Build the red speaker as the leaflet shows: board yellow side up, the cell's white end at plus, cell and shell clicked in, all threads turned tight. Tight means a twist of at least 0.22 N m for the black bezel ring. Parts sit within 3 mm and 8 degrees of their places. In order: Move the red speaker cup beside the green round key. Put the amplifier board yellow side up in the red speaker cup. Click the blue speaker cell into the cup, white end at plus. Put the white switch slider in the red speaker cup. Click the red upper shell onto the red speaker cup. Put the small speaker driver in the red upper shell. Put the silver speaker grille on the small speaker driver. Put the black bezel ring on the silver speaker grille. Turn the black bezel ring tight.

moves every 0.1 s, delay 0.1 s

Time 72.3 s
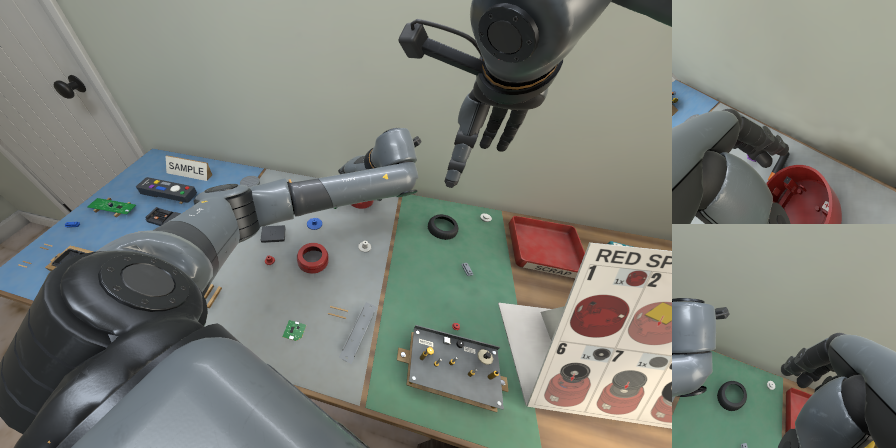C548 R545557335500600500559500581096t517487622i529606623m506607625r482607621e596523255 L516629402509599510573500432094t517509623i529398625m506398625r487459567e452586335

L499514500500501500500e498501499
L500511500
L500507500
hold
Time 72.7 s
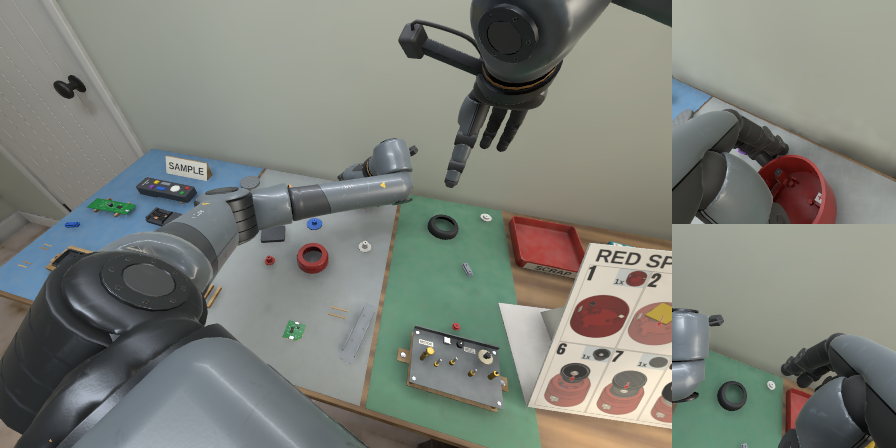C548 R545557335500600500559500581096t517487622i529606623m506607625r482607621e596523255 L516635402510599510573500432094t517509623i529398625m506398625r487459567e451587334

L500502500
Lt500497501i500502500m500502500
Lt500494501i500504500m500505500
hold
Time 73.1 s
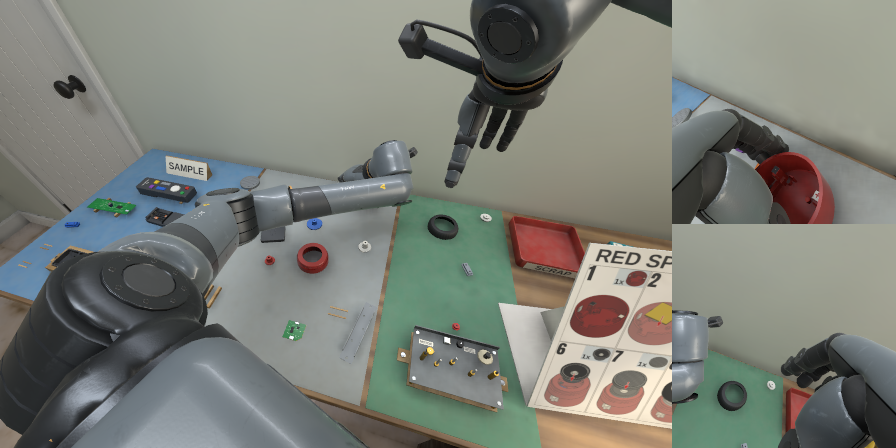C548 R545557335500600500559500581096t517487622i529606623m506607625r482607621e596523255 L516636402510599510573500432091t517507624i528400625m506399625r487459567e452587334

L500499499t500496500i500503500m500505500
Lt500498500i500503500m500505500
Lt500498500i500503500m500505500
Lt500498500i500503500m500505500
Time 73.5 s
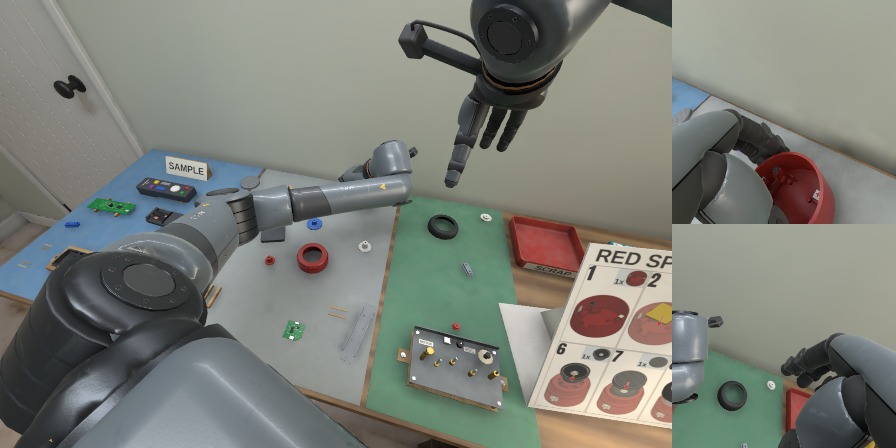C548 R545557335500600500559500581096t517487622i529606623m506607625r482607621e596523255 L516635402510599510573500432080t517502624i528405625m506406625r487459567e451587334

Li500503500m500505500
Lt500498500i500503500m500505500
Li500503500m500505500
L500500500t500498500i500503500m500505500
Lt500503500i500503500m500499500
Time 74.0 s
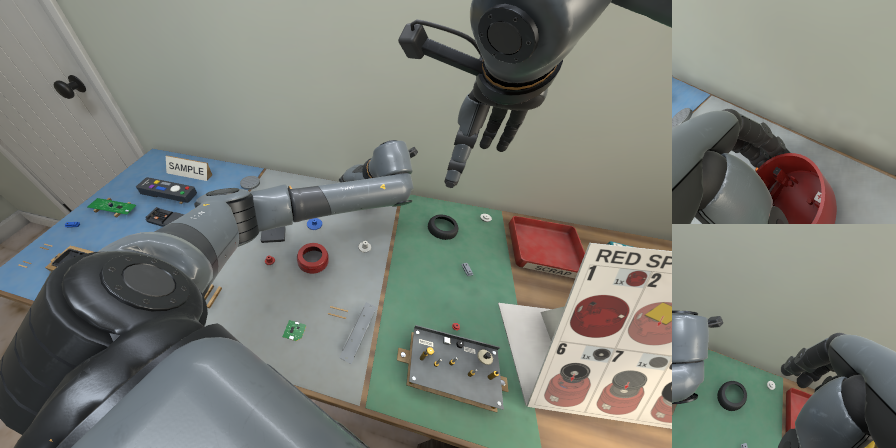C548 R545557335500600500559500581096t517487622i529606623m506607625r482607621e596523255 L516635402510599510573500432073t517500624i528409625m506412625r487459567e451587334

Li500503500m500499500
Li500503500
Lt500502500i500503500
Li500503500
Lt500499500i500499500m500501500
Lt500491501i500501500m500504499r500500498
Lt500484502i500504500m500507499r500500497
Lt500485501i500507500m500508499
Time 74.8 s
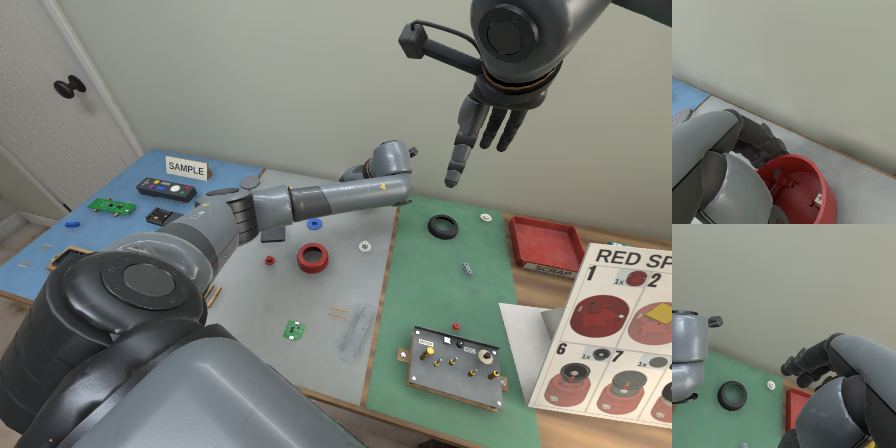C548 R545557335500600500559500581096t517487622i529606623m506607625r482607621e596523255 L516635402510599510573500432072t517501624i527412625m506412624r487459566e452587334

Li499508500m500508499r500500497
Lr500500497
Lm500509499
Lt501488501m500508499r500500497
hold
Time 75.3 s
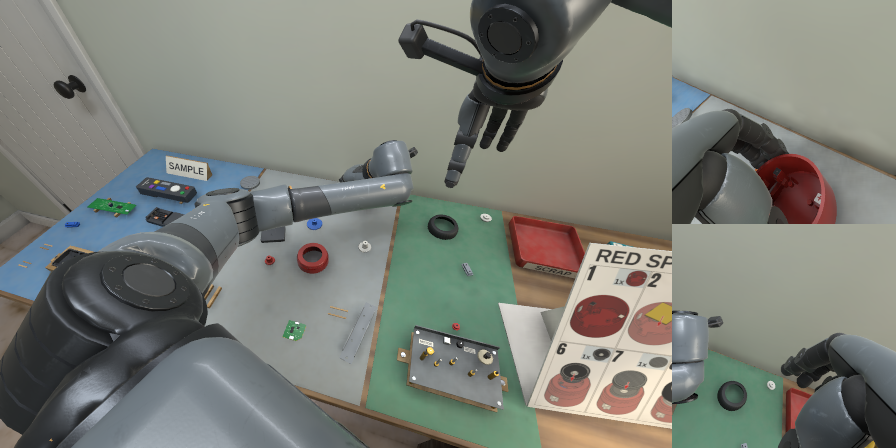C548 R545557335500600500559500581096t517487622i529606623m506607625r482607621e596523255 L516635402510599510573500432069t517499624i527413625m506413624r487459562e452587334

L500498500
L500492500r500499497
L500483500
L500475500
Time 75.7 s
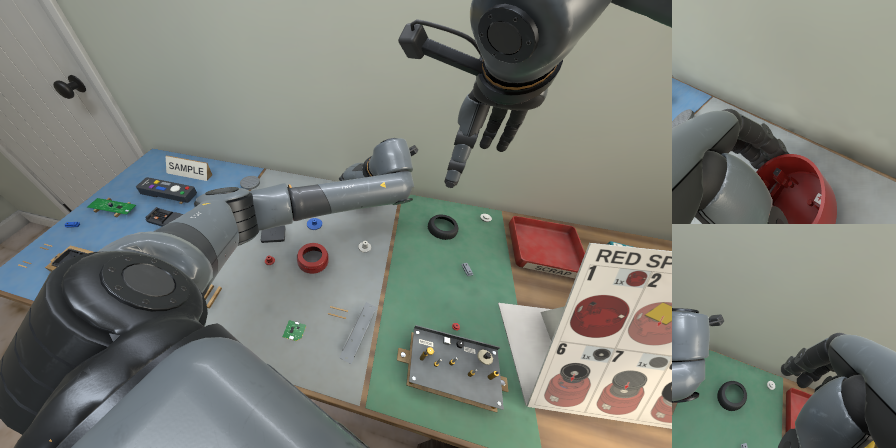C548 R545557335500600500559500581096t517487622i529606623m506607625r482607621e596523255 L516633402510599510573500432069t517499624i527413625m506413624r487459559e451587334

L500470499
L500469499r500499499
L500472500
L499479500e499491504
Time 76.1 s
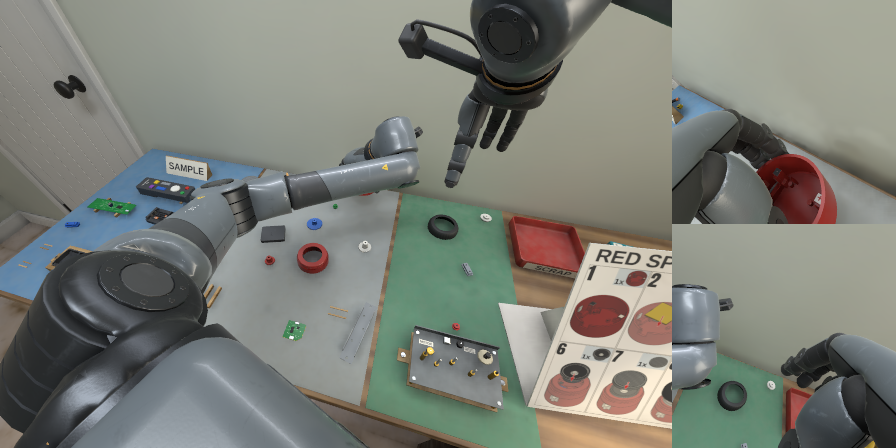C548 R545557335500600500559500581096t517487622i529606623m506607625r482607621e596523255 L516621402510599510573500432069t517499624i527413625m506413624r487458557e451584336

L500485500e499492503
L500493500
L500498500
hold
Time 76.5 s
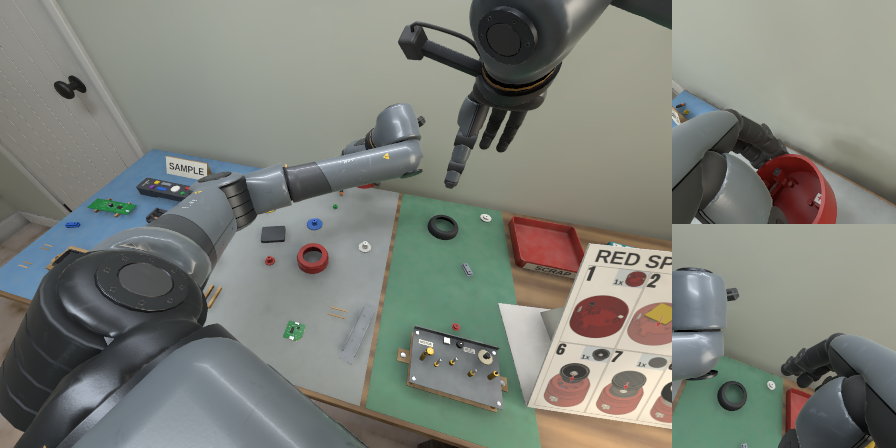C548 R545558335500600500559500581096t517487622i529606623m506607625r482607621e596523255 L516616402510599510573500432069t517499624i527413625m506413624r486457557e451581337

hold
R500498500 L500498500
R500493500e500494500 L500493500e500493500
R500486499e500486500 L500486500e499486500
R500480499e500480500 L500479499e499480500
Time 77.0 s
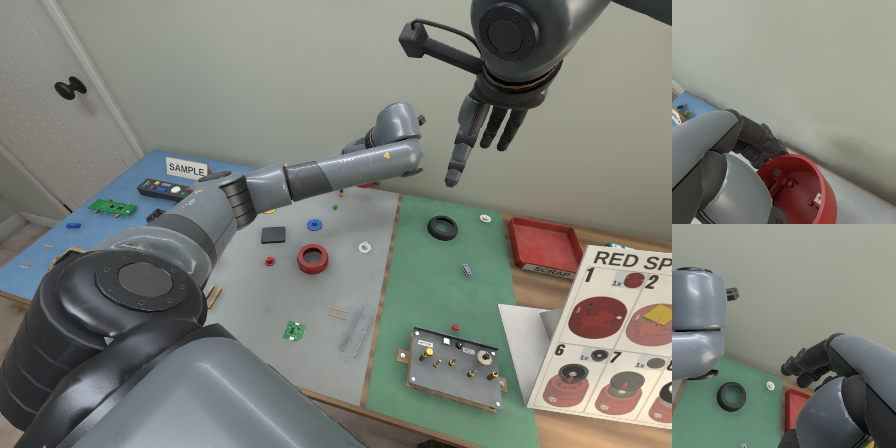C548 R545557335500600500559500581096t517487622i529606623m506607625r482607621e596524255 L516616402510599510573500432069t517499624i527413625m506413624r486457557e451582337

R500475499e499477500 L500475499e500478500
R500473500e499476500 L500473500e500477501
R500476500e499478500 L500477500e500479500
R500479500e500480500 L500480500e500480500
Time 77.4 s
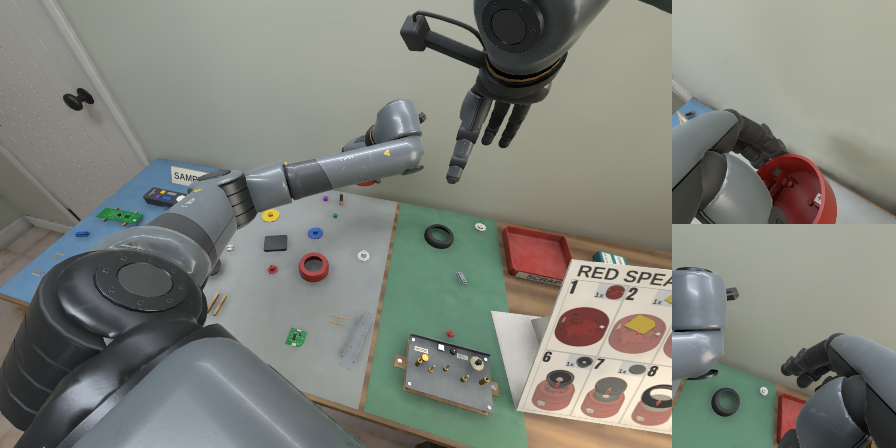C548 R545555335500600500559500581096t517487622i529606623m506607625r482607621e596523255 L516614402510599510573500432069t517499624i527413625m506413624r486457557e451581337

R500480500e500480500 L500480500e500480500
R499481500e500480500 L500480500e500480500
R499481499e500480500 L500480499e500480500
R500481499e500481500 L500481499e500480500
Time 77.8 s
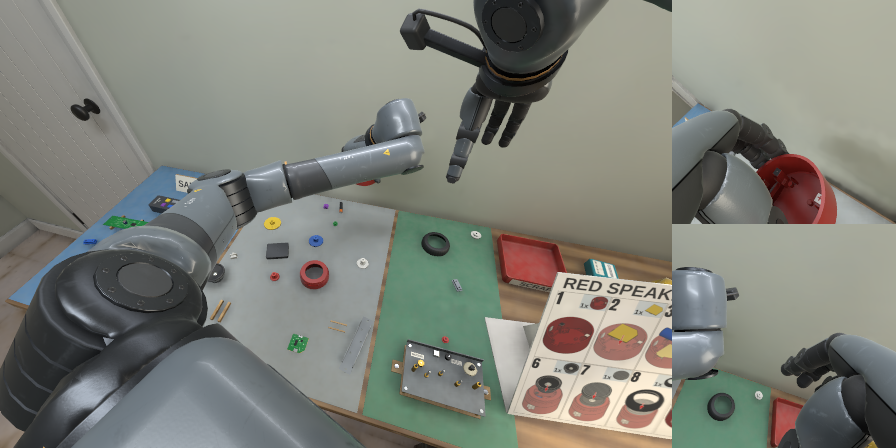C548 R545556335500600500559500581096t517487622i529606623m506607625r482607621e596523255 L516614402510599510573500432069t517499624i527413625m506413624r486457557e451581337

R500480500e500481500 L500480500e500480500
R500480500e500480500 L500480500e500480500
R500482500e501481500 L500482500e500481499
R500488499e501484500 L500488500e500484499
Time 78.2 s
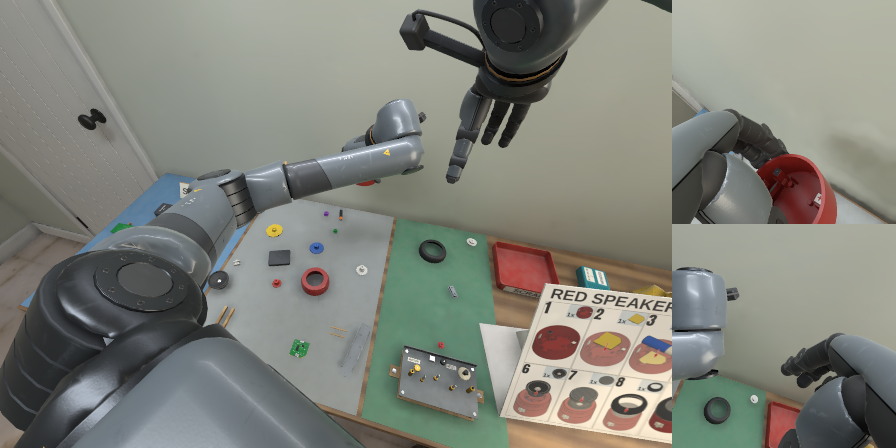C548 R545556335500600500559500581096t517487622i529606623m506607625r482607621e595523255 L516614402510599510573500432069t517499624i527413625m506413624r486457557e451581337

R500495499 Le500491499
L500499499
hold
hold
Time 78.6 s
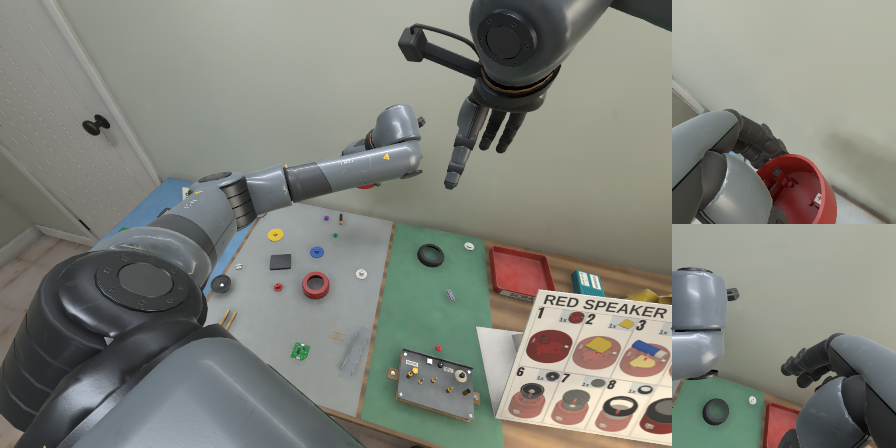C548 R545558335500600500559500581096t517487622i529606623m506607625r482607621e596523255 L516616402510599510573500431069t517499624i527413625m506413624r486457557e451581337

R500499500
L499503498501501500500
L497523491501506500500
L495544483500512500500
